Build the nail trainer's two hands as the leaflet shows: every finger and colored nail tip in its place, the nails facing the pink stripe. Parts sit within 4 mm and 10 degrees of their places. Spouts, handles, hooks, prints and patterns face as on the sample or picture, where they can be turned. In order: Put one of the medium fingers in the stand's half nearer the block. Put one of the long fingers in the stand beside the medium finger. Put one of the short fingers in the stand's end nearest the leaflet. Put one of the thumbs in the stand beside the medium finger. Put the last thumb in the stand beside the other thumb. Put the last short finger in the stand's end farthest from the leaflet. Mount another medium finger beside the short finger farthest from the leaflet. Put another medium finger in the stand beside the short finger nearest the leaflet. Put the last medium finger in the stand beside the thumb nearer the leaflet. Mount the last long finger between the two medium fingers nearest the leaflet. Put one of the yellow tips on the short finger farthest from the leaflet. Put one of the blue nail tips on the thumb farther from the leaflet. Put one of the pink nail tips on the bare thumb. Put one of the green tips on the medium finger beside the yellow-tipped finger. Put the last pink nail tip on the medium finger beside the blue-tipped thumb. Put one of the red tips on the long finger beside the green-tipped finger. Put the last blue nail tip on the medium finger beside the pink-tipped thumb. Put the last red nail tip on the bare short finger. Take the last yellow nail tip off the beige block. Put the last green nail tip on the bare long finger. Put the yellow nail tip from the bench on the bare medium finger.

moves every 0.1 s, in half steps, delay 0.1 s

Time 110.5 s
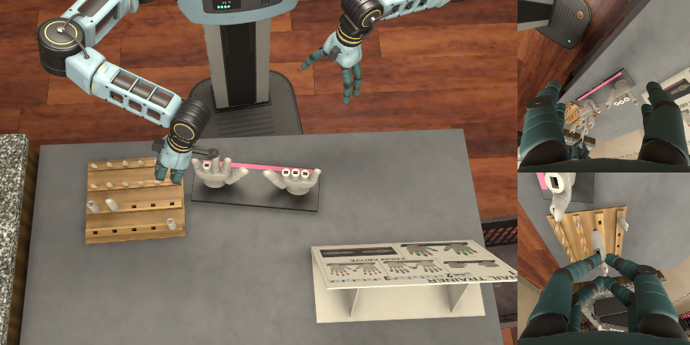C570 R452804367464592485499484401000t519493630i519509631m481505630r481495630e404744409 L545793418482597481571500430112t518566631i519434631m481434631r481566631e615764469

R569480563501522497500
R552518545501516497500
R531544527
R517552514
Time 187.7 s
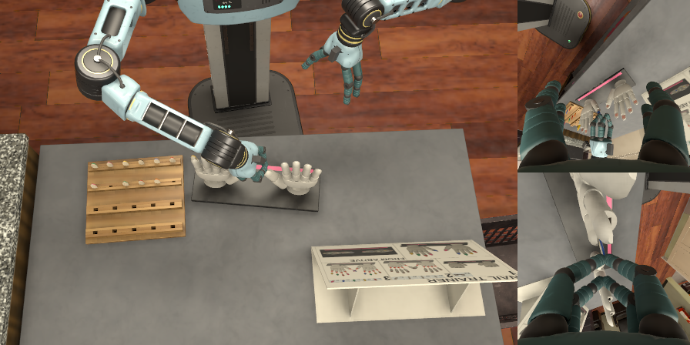C570 R501823374534592520512475596000t518496629i519507630m481504630r481495630e417759402 L545793418481596481571500430112t518566631i519434631m481434631r481566631e615764469

R496506502
R496508502
R495510503
R492510502
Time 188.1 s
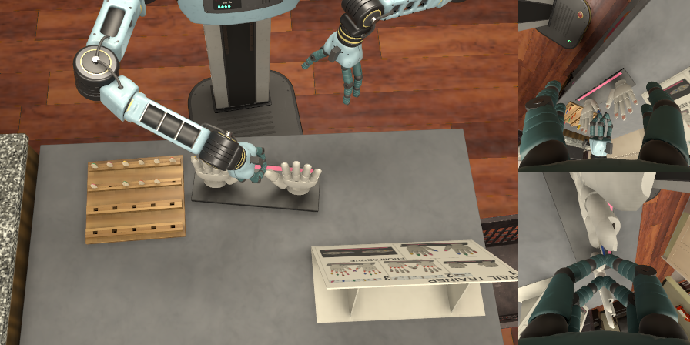C570 R500824374535592520512475596000t518496629i519507630m481504630r481495630e416760402 L545793418481596481571500430112t518566631i519434631m481434631r481566631e615764469

R490512503
R489516501
R491518500501500502500
R493518499501500506500
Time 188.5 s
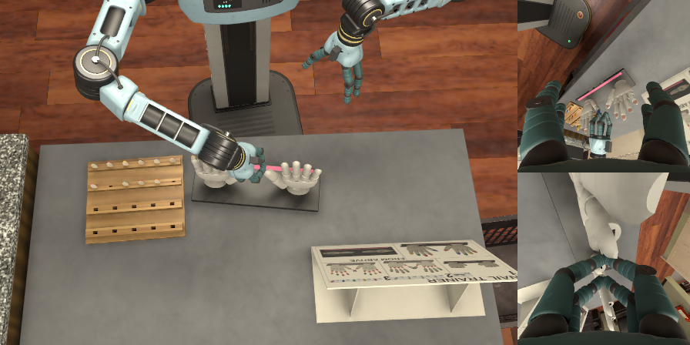C570 R500825374534592520512475596000t518496629i519507630m481504630r481495630e416760402 L545793418481596481571500430112t518566631i519434631m481434631r481566631e615764469

R496516500501500511500
hold
hold
Rt501522486i500461467
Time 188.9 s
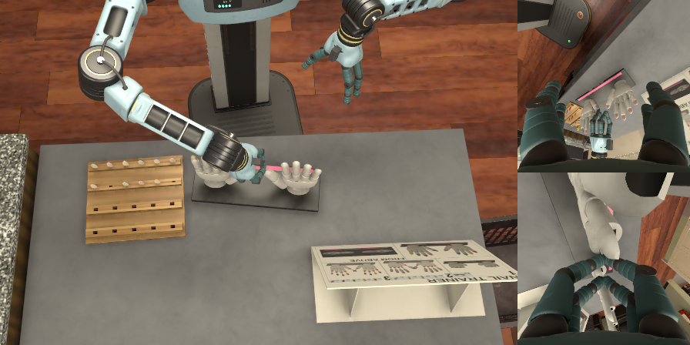C570 R500826374530593521513474596000t518496629i519507630m481504630r481495630e419760401 L545793418481596481571500430112t518566631i519434631m481434631r481566631e615765469

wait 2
R493508499502500495500
R490510499506500490500
R487512498508502486500
R486514499510502485500
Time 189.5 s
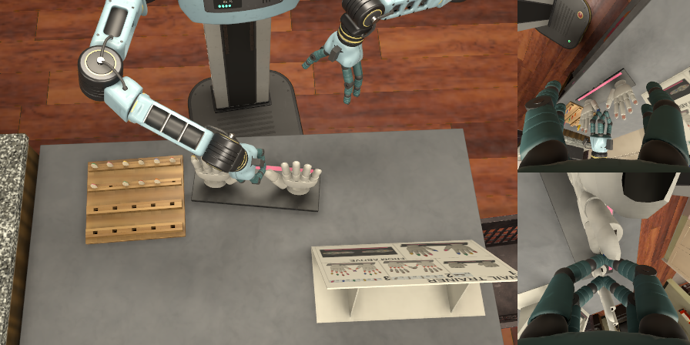C570 R500826374533592522513472595000t518496629i519507630m481504630r481495630e417761401 L545793418481596481571500430112t518566631i519434631m481434631r481566631e615765469

R490514499508502493500
R494514501505500502500
R496514500503500505500t501524484i500462470
hold
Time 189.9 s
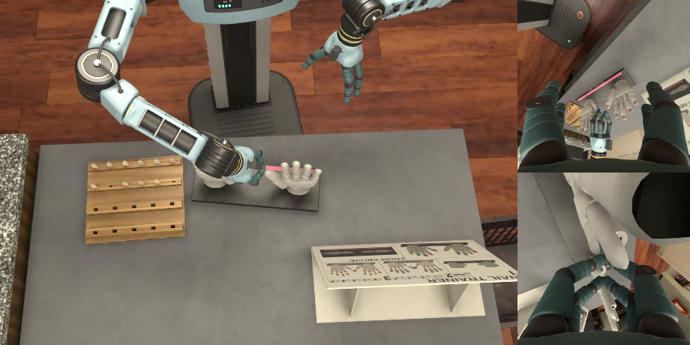C570 R500827374536590526513468594000t518496629i519507630m481504630r481495630e417762401 L545793418481596481571500430112t518566631i519434631m481434631r481566631e615765469

hold
hold
hold
R495506503t500512493i500478488m500478487r500521487
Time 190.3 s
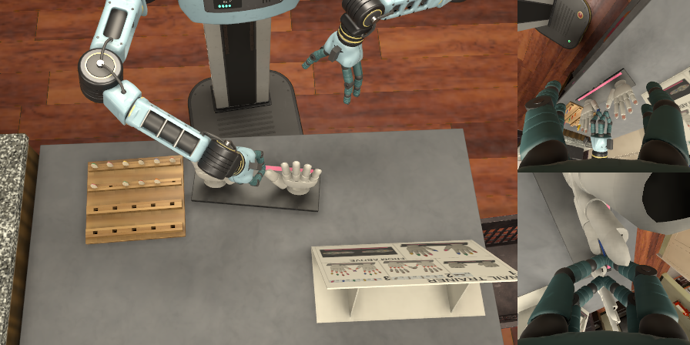C570 R500827374535590526513468594000t518497629i519508630m481504630r481495630e418762401 L545793418481596481571500430112t518566631i519434631m481434631r481566631e615765469

R496502502t500500501i500500499m500499500r500499500
R499500503t500498500i500502500m500502500r500498500
R498498501t500496500i500503500m500504500r500496500
R499482494
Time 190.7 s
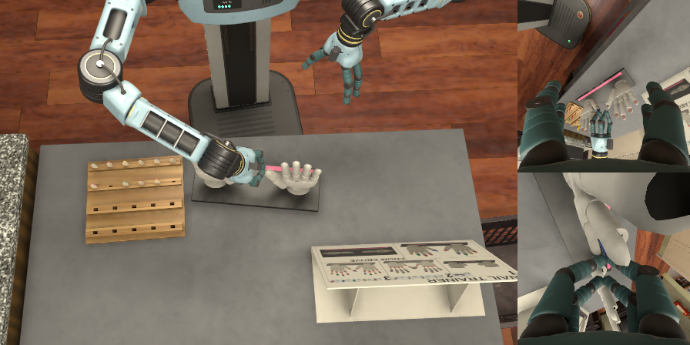C570 R500827374534590526513468594000t518496628i519512631m481507631r481492631e418762401 L545793418481597481571500430112t518566631i519434631m481434631r481566631e615765469

R496462484
R495440473500498500500
R489426467498494501500t501498501i500499500m500503500r500499500
R469420469492482502500t501497502m500503500r500498500
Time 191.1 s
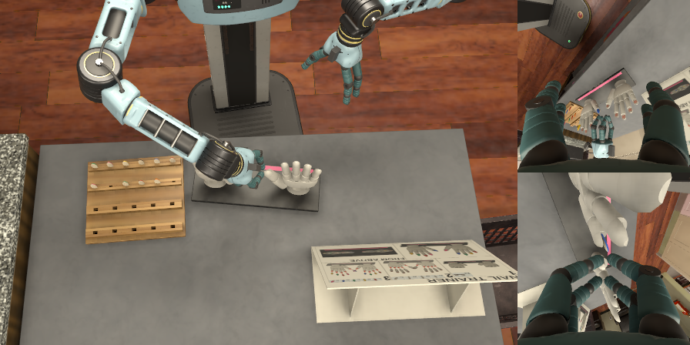C570 R499819370534590526512468594003t518493629i519512631m481509631r481490631e419760401 L545793418481596481571500430112t518566631i519434631m481434631r481566631e615764469

R447422474486466503500t501494502i500502500m500506500r500495500
R432434485481450503500t500494501i500503500e483464507
R426450495478438505500e480466509
R427466504479432507500
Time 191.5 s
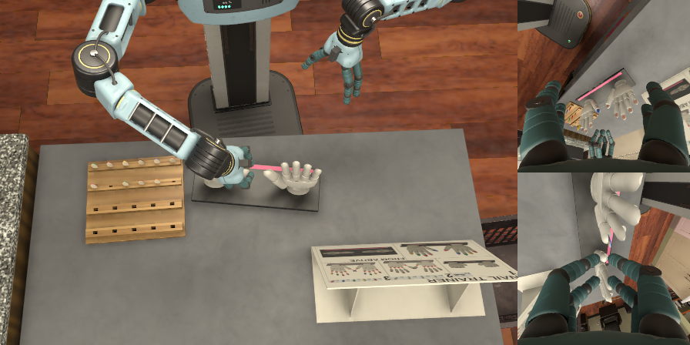C570 R490808366527593525491477597012t519486630i519514631m481514631r481486631e416754402 L545793418481596481571500430112t518566631i519434631m481434631r481566631e615764469

R430478509480428509500
R430482509481428508500
R429486512486426508500
R426488511489428508500
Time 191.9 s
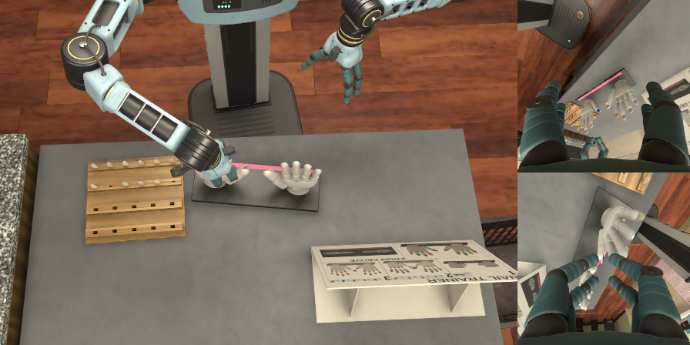C570 R478805368513597523454486588013t518486630i519515631m481515631r481485631e412751404 L545793418481596481571500430112t518566631i519434631m481434631r481566631e615764469

R424490512490426510500
R424492512492426511500
R424492512494426510500
R423494510499426510500
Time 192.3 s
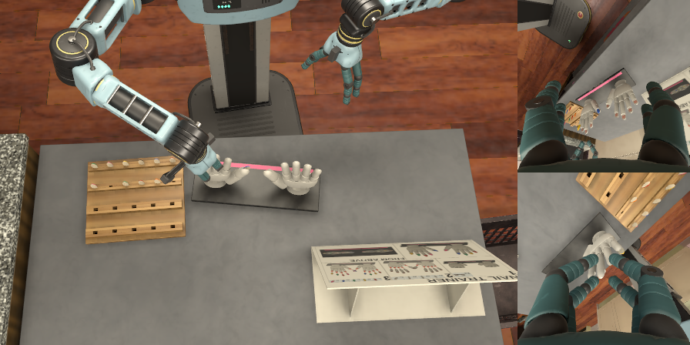C570 R466804369499598520423486563013t518486630i519515631m481515631r481485631e407750406 L545793418481596481571500430112t518566631i519434631m481434631r481566631e615764469

R422496511501428511500
R421498509504428511500
R421498509505428513500e472494515
R420498507508426514500
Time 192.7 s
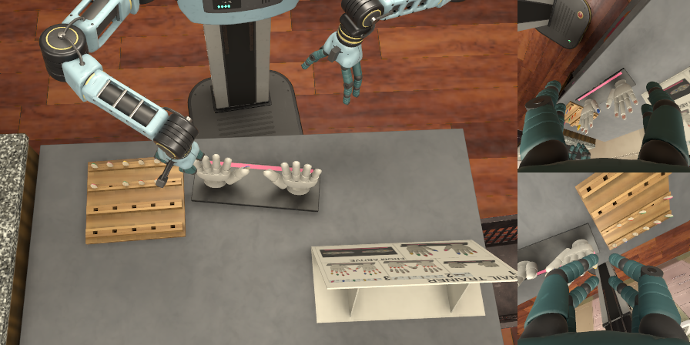C570 R453803371486597518406481528013t518486630i519515631m481515631r481485631e401750409 L545793418481597481571500430112t518566631i519434631m481434631r481566631e615764469

R420498507509426513500
R420500507512428514500e475494516
R420502507515428515500e476486518
R421502505518430515500e480480518
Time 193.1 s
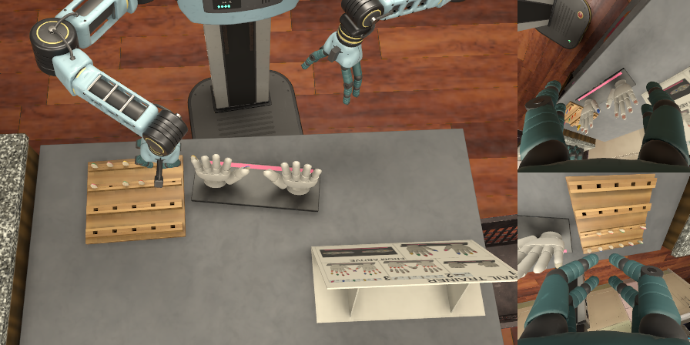C570 R440803372472595515404474487013t518486630i519515631m481515631r481485631e396749412 L545793418481597481571500430112t518566631i519434631m481434631r481566631e615764469

R422502504520430516500e483476519
R422502504525432516500e483482519
R423504501525432516500
R425506500527432517500
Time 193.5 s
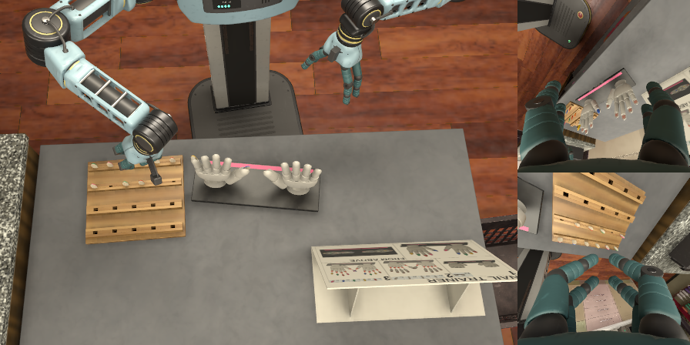C570 R427804372458590513419470449013t518486630i519515631m481515631r481485631e393746415 L545793418481597481571500430112t518566631i519434631m481434631r481566631e615764469

R425508500529434516500
R427508499532434517500
R427510499535436518500
R431512499536436519500
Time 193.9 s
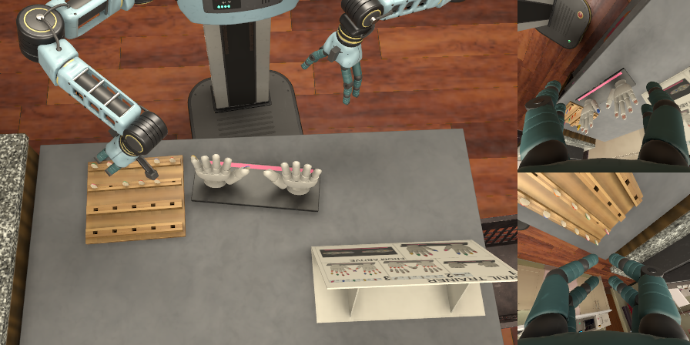C570 R415805371447584510447476419013t518486630i519515631m481515631r481485631e389747418 L545793418481597481571500430112t518566631i519434631m481434631r481566631e615764469

R431516499538438520500
R435518497540440519500
R435524497543442520500
R433532498544444522500
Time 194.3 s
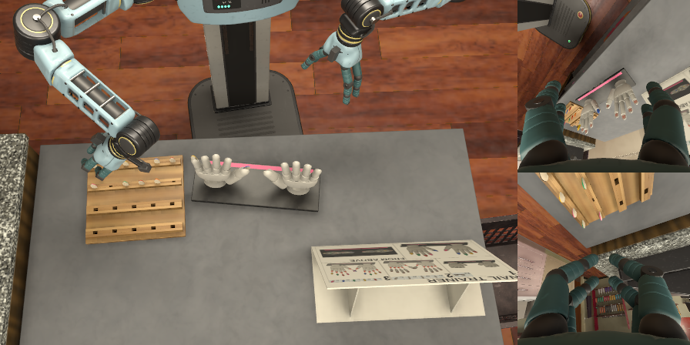C570 R404808371435576508479492403013t518486630i519515631m481515631r481485631e387749419 L545793418482597481571500430112t518566631i519434631m481434631r481566631e615764469

R431544499544446522500
R436562499537456518500
R447578499529468511500
R466586500517482507500
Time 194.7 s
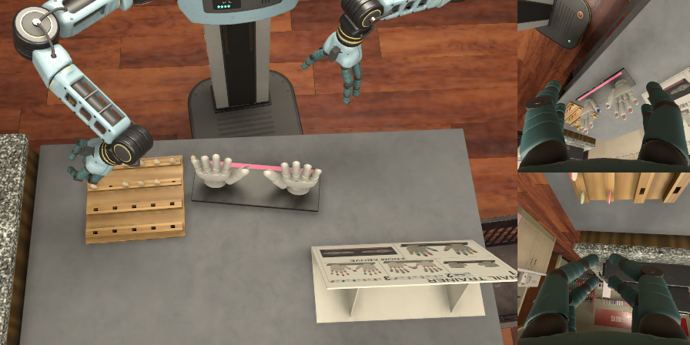C570 R393817370426567506505514401013t518486630i519515631m481515631r481485631e385752420 L545793418482597481571500430112t518566631i519434631m481434631r481566631e615764469

R483584502
R495580503
R499572503
R501552502
